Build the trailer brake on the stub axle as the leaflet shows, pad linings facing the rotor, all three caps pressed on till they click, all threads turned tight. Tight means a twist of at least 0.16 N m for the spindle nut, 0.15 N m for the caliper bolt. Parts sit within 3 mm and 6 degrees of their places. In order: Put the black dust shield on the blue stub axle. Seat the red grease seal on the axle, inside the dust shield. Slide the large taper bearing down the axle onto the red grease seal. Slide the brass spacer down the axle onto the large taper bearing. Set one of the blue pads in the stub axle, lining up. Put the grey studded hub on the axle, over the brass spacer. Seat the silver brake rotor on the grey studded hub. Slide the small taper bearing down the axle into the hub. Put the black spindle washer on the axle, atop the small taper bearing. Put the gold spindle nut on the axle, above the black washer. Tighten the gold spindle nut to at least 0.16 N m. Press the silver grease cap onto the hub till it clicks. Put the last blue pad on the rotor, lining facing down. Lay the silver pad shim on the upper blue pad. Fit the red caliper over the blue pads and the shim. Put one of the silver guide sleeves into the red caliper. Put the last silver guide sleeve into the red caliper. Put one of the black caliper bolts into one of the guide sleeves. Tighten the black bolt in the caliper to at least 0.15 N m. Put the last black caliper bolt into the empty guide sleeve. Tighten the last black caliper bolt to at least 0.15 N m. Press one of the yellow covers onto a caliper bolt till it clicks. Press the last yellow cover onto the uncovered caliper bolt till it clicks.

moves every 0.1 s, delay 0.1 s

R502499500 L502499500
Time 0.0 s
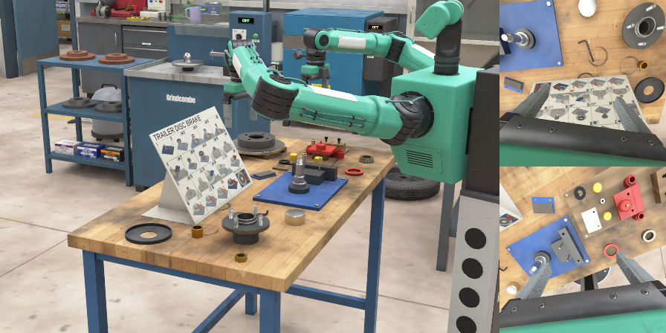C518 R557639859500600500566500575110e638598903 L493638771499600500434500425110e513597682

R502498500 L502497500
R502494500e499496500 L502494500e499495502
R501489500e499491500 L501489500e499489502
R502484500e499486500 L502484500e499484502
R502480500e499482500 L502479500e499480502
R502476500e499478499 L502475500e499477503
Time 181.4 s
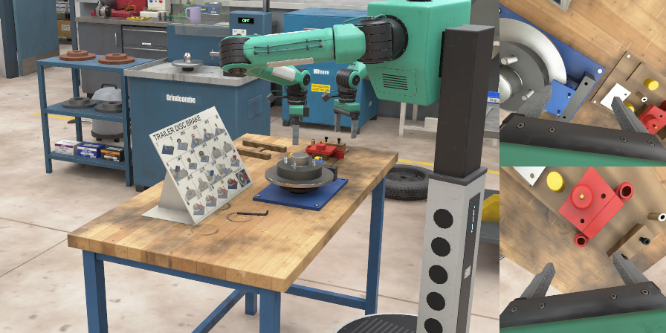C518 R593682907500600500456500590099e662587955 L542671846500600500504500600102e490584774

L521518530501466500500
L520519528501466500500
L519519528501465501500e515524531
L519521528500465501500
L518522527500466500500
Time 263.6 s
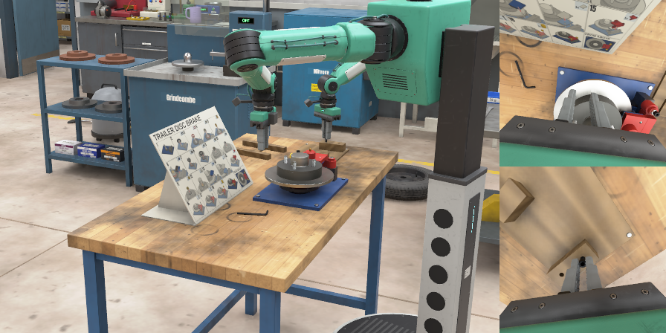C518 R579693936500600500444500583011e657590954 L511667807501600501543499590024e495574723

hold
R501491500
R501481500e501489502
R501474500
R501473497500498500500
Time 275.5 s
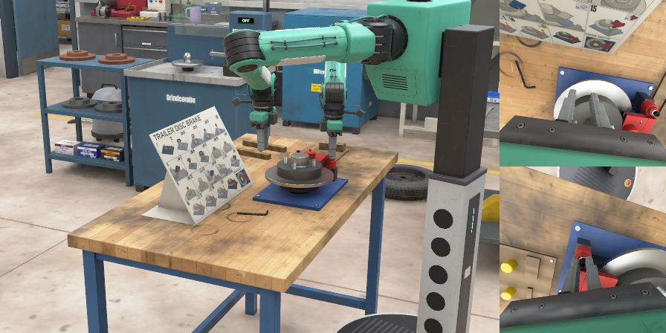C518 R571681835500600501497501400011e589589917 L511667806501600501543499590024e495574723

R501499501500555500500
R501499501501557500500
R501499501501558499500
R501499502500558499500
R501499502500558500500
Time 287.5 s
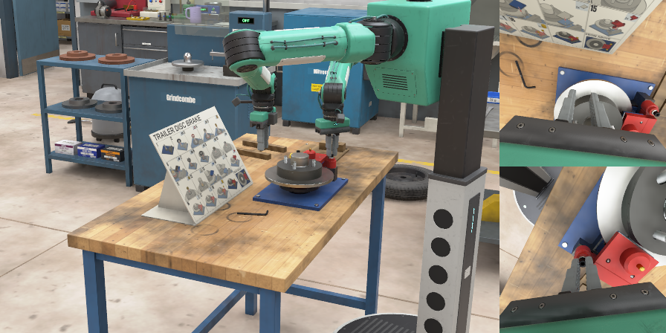C518 R571681835501600500403501477011e596603920 L511667806501600501543499590024e495574723

R501500502500558500500
R501500502500558499500
R501500502500558499500
R501500502500558499500
R502500502501558499500e516525496
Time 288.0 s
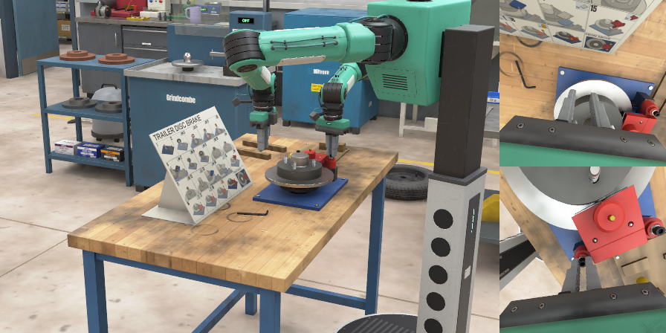C518 R571682835501600499432501573011e605618921 L511667806501600501543499590024e495574723

R502499502501558499500
R502499502500557499500
R502499501500558500500
R502499501500558500500e518528489
R502499501500558500500
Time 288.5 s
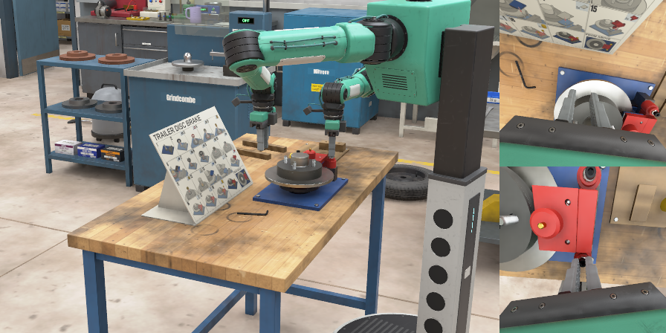C518 R571682835500600499529501596011e615632917 L511667806501600501543499590024e495574724

R502499501500558499500
R502499501500545499500
R502499501500523500500
hold
hold
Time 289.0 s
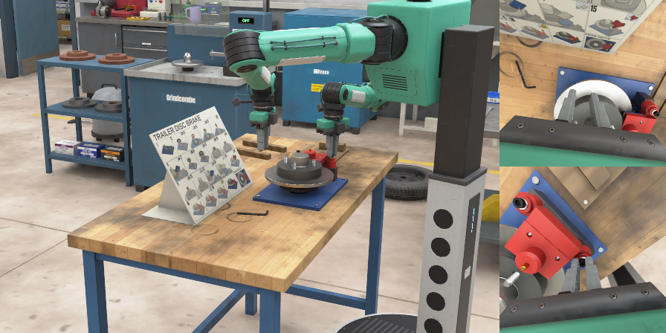C518 R571682835499600499586501552011e623645910 L511667806501600501543499590024e495574723

R502499501500499500510
R502499501500499500509
hold
hold
R500499499500496500500e496495503
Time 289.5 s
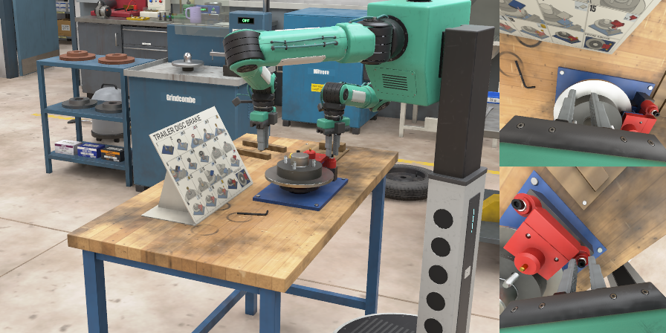C518 R571682835499600499585501552020e623645910 L511667807501600501543499590024e495574724

R501499499500477500500e489485509
R501498500500456501500
R501497500500444501500
R502497500500443500500
R502498500500442500500e479469512
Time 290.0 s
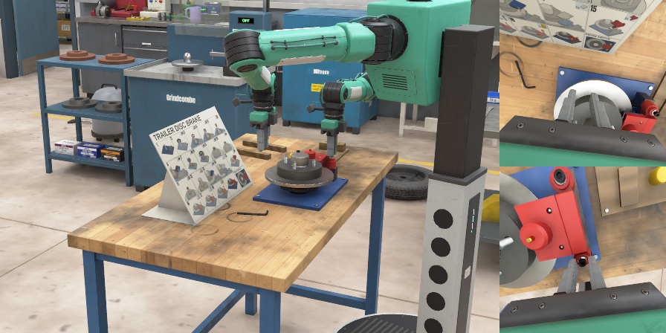C518 R571681835500600499538501593020e617636915 L511667806501600501543499590024e495574723

R502499500500442500500
R501499500500442500500
R502499500499443500500
R502499500499443500500e482471505
R502499500500443501500
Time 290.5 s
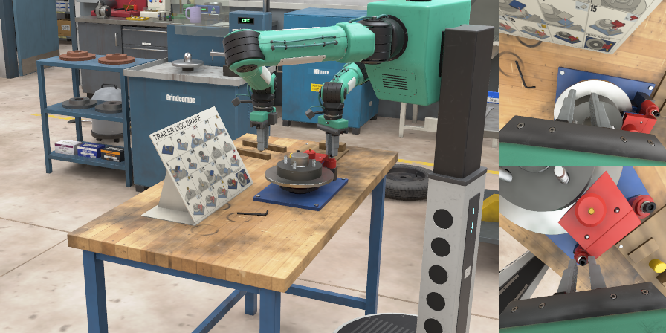C518 R571681835501600499439501579020e607621920 L511667806501600501543499590024e495574723

R501499500500442501500
R501499500500442500500
R501499500500442500500
R502499500500443500500
R502500501500443500500e485472497
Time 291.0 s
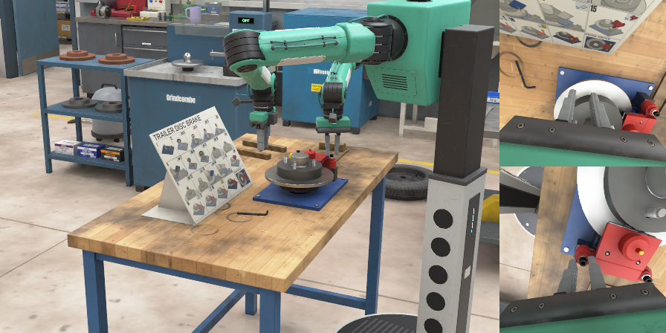C518 R571681835501600501401501486020e598607920 L511667806501600501543499590024e495574723

R501500500499443500500
R501500500499442501500
R501500500500442501500
R501501500500442501500
R501501500500446500500
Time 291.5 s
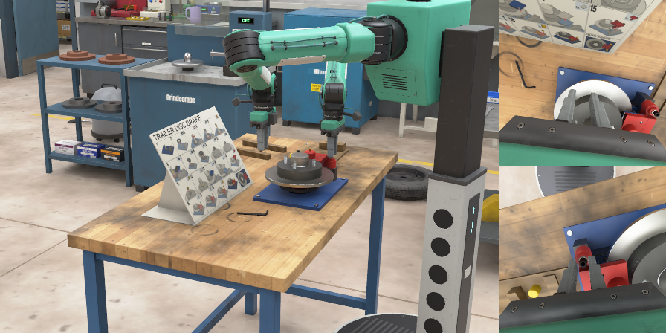C518 R571681835500600501462501407020e591594918 L511667806501600501543499590024e495574723

R502500500500466500500
R502499501500487500500
hold
R501499500500500500481
hold
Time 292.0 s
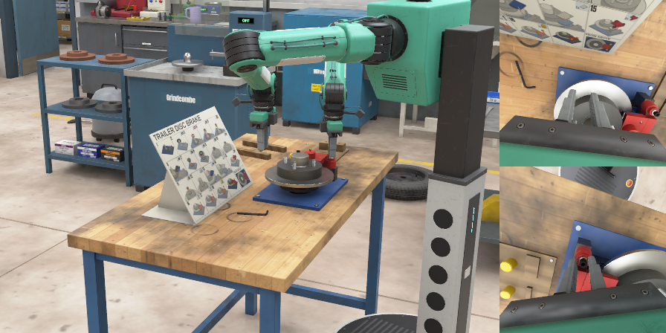C518 R571682835500600501503501400020e588588916 L511667806501600501543499590024e495574723

hold
hold
R501500500500504500500
R501500501500523500500
R501500501500544500500
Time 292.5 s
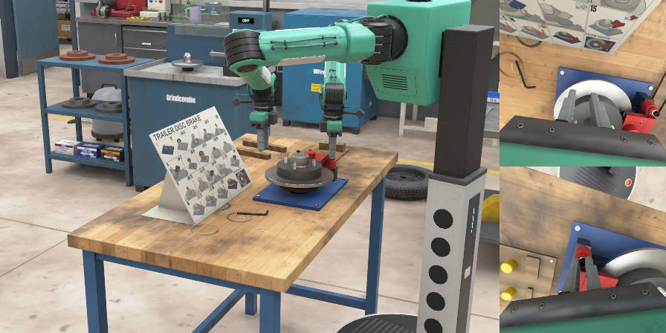C518 R571682835500600501497501400011e588588916 L511667806501600501543499590024e495574723

R501500501500556500500
R501500501500558500500e511522505
R501500501501558500500
R501500502501558500500
R501500502500558500500
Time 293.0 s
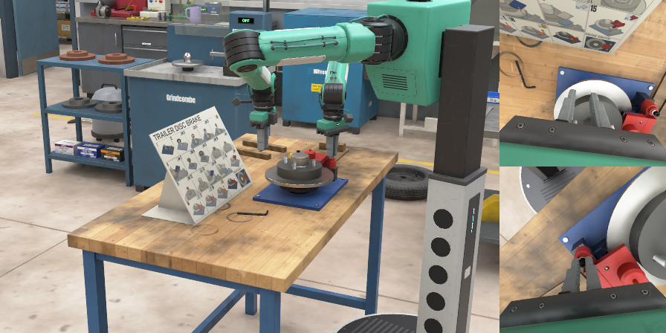C518 R571682835501600501414501448011e594599919 L511667806501600501543499590024e495574723

R501500502500558500500
R501500502500558499500
R502500502500557499500
R502500502501557499500
R502500502500558499500e516525498
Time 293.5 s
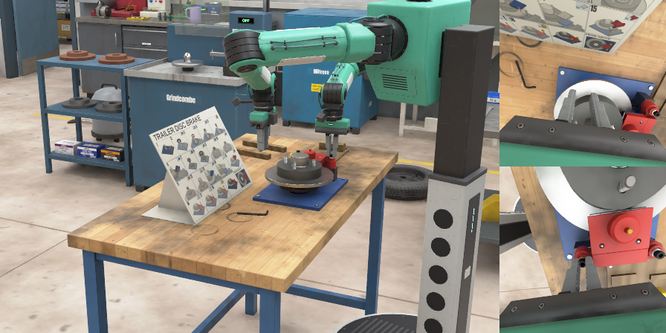C518 R571682835501600499412501548011e602614921 L511667806501600501543499590024e495574723

R502500502500558499500
R503500502500558499500
R503500501500558499500
R503500501500558499500e518528492
R503500501499558499500
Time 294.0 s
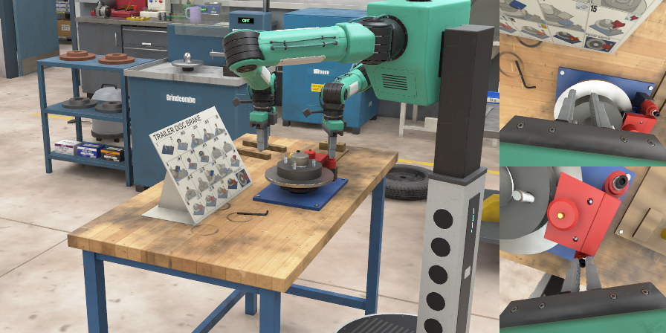C518 R571682835499600499498501600011e611628918 L511667806501600501543499590024e495574724

R503500500499558499500
R503499500500558499500e520528485
R502499500500554499500
R502499500499534499500
R502499500499513500500
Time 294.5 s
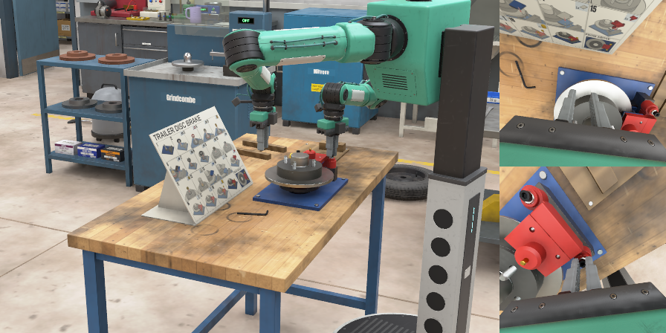C518 R571682835499600500583501556011e621642911 L511667806501600501543499590024e495574724

R502499500500502500500
hold
R502499500500499500510
R502499500500499500509
R502500500500496500500
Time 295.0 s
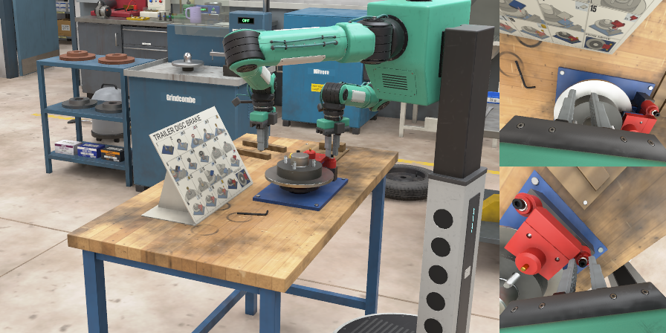C518 R571682835499600499586501552021e623644910 L511667806501600501543499590024e495574724

R502499499500477500500
R501498499500455501500e481476515
R501497500500444501500
R501497500500443500500
R502498500500442500500
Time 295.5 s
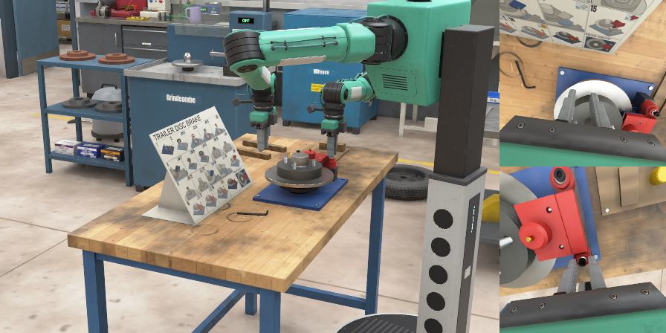C518 R571681835500600499537501593020e617636915 L511667806501600501543499590024e495574723

R502499500500443500500e480469510
R502499500500442500500
R501499500500442500500
R501499500499443500500
R501499500499443500500
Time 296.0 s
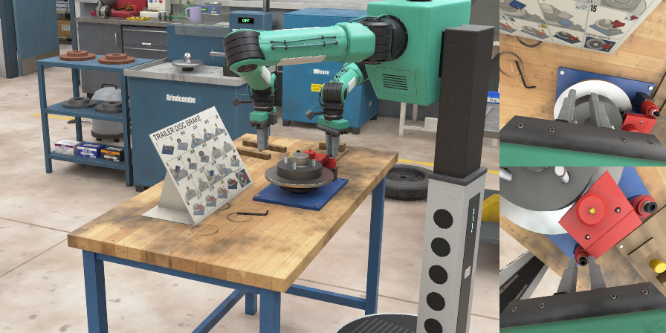C518 R571681835501600500439501579020e607621920 L511667806501600501543499590024e495574723

R501499501500442501500e482470502
R501499501500442501500
R501499500500442500500
R502499500500443500500
R501499500500442500500
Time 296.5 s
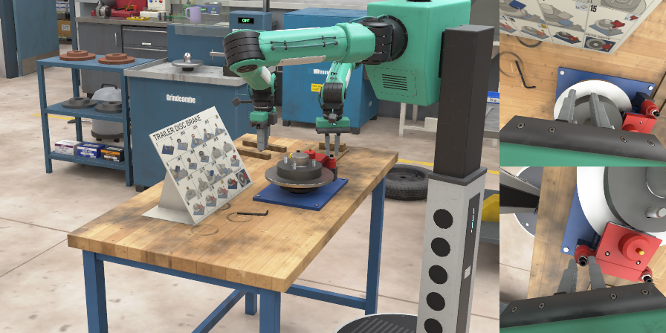C518 R571681835501600501401501486020e598607920 L511667806501600501543499590024e495574723

R502499500499442500500
R501500500499443500500e487474495
R501500500500443501500
R501500500500442501500
R501501500500446500500
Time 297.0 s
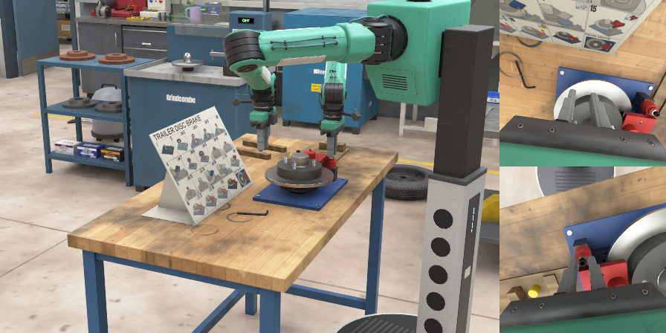C518 R571681835500600502462501407020e591594918 L511667806501600501543499590024e495574723

R501500500500466500500
hold
R502499501499498500500
R502499501499500500481
hold
